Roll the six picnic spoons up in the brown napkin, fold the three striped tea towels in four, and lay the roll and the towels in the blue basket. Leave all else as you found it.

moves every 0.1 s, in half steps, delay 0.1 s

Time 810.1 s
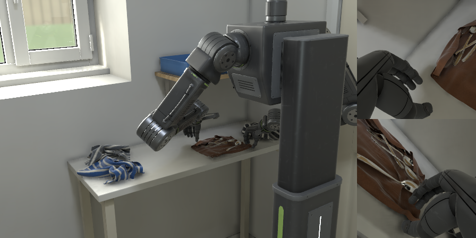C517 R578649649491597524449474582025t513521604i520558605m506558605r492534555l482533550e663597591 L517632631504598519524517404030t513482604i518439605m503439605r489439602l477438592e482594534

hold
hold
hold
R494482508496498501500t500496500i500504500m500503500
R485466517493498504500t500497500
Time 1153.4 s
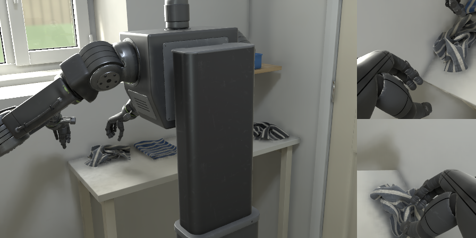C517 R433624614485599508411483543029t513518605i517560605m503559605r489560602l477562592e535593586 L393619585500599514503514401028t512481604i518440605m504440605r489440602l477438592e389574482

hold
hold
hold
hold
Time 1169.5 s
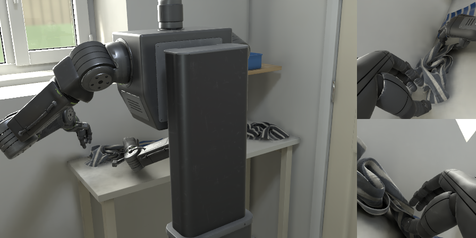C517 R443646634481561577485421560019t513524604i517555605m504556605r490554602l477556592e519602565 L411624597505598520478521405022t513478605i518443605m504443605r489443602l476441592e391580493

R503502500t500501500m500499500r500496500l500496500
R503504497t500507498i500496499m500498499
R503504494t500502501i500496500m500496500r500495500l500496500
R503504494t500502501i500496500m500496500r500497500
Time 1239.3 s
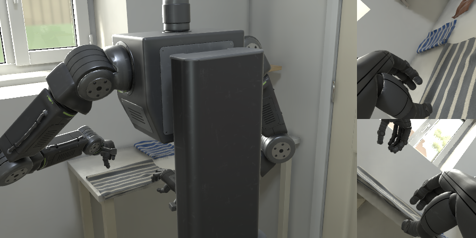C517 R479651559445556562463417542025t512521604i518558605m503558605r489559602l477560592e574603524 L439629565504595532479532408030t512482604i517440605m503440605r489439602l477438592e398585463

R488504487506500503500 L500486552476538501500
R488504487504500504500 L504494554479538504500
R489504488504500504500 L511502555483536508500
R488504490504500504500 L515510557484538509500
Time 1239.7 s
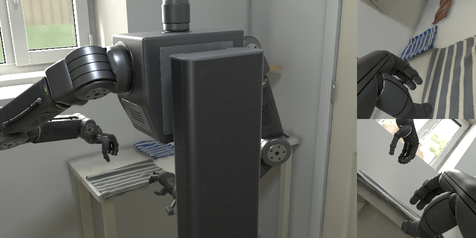C517 R476652557443553563465415539026t512520604i518558605m503559605r489559602l477560592e571604523 L439628574508598518458519411030t512482604i517440605m503440605r489439602l477438592e391570480

R489504491506500503500 L520514559486538511500e537454603
R488504490504500504500 L521516560486538511500e552474596
R488504490504498504500 L522516561487538510500e567498588
R488502490504500504500 L524518560487538510500
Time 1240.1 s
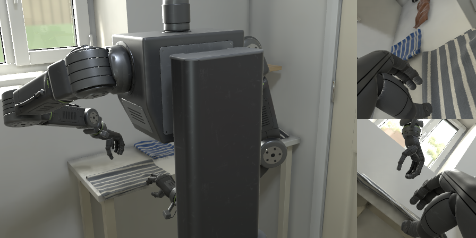C517 R474653556442550565467413537026t512520604i518558605m503559605r489559602l477560592e567606522 L441631584504600507438508422030t512482604i517440605m503440605r489439602l477438592e396562498

R488502490504500504500 L525516556488538508500
R492502491503500503500 L520510536493526507500
hold
R500500497 L503500503500504503500
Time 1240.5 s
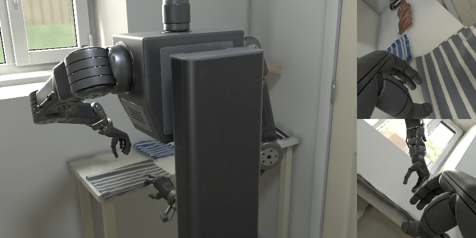C517 R472653555441547566469412535026t512520604i518558605m503559605r489559602l477560592e564607521 L445634593501600500424501435030t512482604i517440605m503440605r489439602l477438592e410564511

hold
hold
hold
hold
R494500508 L499514501
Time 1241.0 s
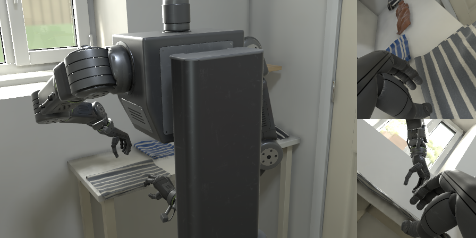C517 R472653555441547565469412535026t512520604i518558605m503559605r489559602l477560592e564607522 L445634593500600500423500436030t512482604i517440605m503440605r489439602l477438592e411564512

R487500518 L497530503
R482500525 L496542507
R481500526 L496546507
R482498525 L496542507
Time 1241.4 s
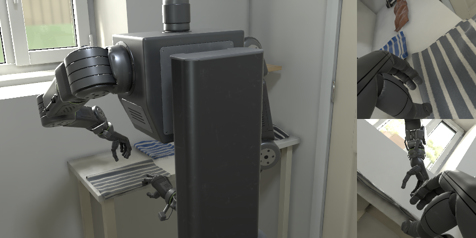C517 R470654558441547565468412535026t512520604i518558605m503559605r489559602l477560592e563607523 L444639594500600500423500436030t512482604i517440605m503440605r489439602l477438592e414567513

R482498525 L497538503500500500500
R484496524 L499530501
R484496524 L499528499
R487496524 L500524500
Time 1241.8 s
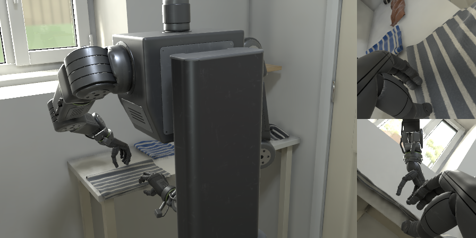C517 R467653562441547565468412535026t512520604i518558605m503559605r489559602l477560592e560607525 L443646595500600500423500436030t512482604i517440605m503440605r489439602l477438592e421571515

R487496524 L500522497
R491498514 L500514497
L500506497
hold
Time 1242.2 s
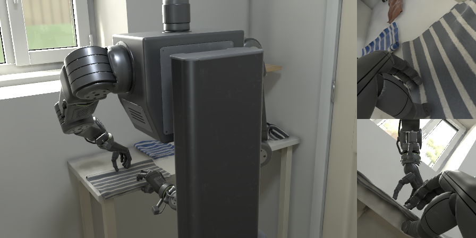C517 R465653566441547565469412535026t512520604i518558605m503559605r489559602l477560592e558607527 L443649595500600500423500436030t512482604i517440605m503440605r489439602l477438592e426573516

hold
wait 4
L500498494
hold
hold
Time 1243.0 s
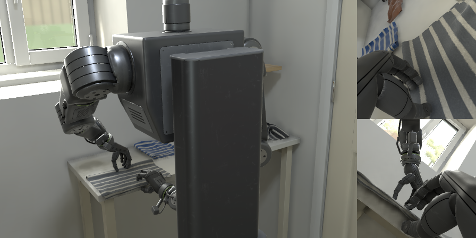C517 R465653566441547565469412535026t512520604i518558605m503559605r489559602l477560592e558608527 L443650595500600500423500436030t512482604i517440605m503440605r489439602l477438592e426573516

hold
hold
L501500499
L501502499
L500504497
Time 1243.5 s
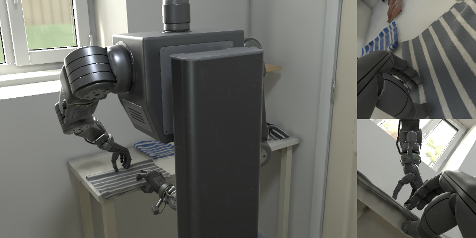C517 R465653566441547565469412535026t512520604i518558605m503559605r489559602l477560592e558608527 L443650595500600500423500436030t512482604i517440605m503440605r489439602l477438592e426573516

L502504496
L502504496
L502504496
L500504497
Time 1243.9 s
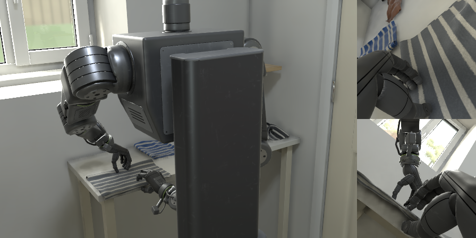C517 R465653566441547565469412535026t512520604i518558605m503559605r489559602l477560592e558608527 L443651595500600500423500436030t512482604i517440605m503440605r489439602l477438592e428573517

L500504497
L500506497
hold
L500504494i500499501m500499501
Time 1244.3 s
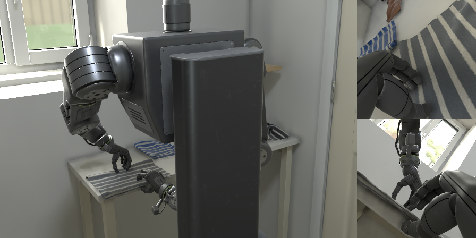C517 R465653566441547566469412535026t512520604i518558605m503559605r489559602l477560592e558607527 L443651595500600500423500436030t513482604i517440605m503440605r489439602l477438592e429573517

L500502494t500498501i500501501m500501501r500502500l500501500
Lt501493499i500502500m500501500r500506500l500505500
Lt501484497i500507499m500504499r500506500l500506500
Lt502482495i500509498m500506499r500506500l500506500
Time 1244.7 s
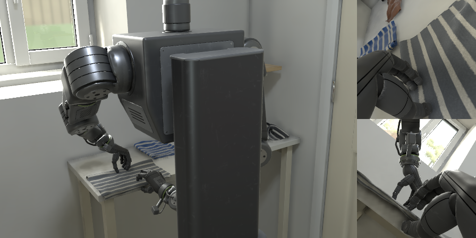C517 R465653566441547565469412535026t512520604i518558605m503559605r489559602l477560592e557608527 L443651595500600500423500436026t513480604i517441605m503441605r489442602l476441592e429573517

L500502497t501486496m500505499
Lt500495499m500503500r500503500l501503500
Lt499502501i500501500r500503500l501503500
L499500496t499505503i500499501
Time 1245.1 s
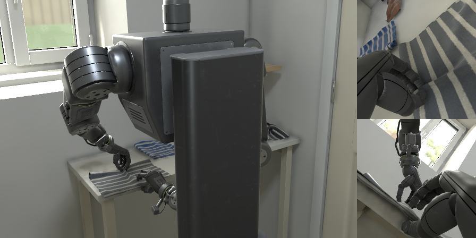C517 R465653566441547565469412535026t512520604i518558605m503559605r489559602l477560592e558608527 L444651596500600500423500436004t514465601i517449604m504447604r489447602l477446592e429573517

L499502496t499506502r500503500l500503500
hold
Lt500504501m500501501r500502500
Lm500500501
